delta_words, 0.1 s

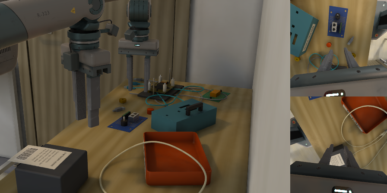R -129 324 749, -1 100 0, 67 1 -74, 42. L -17 381 1149, 0 100 0, -98 0 19, 43. Base. Camera 466, 1 34 94, 100 -2 0

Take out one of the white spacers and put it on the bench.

R right 0 L right 17 up 20 away 66 ccw 11 close 2 B500500500
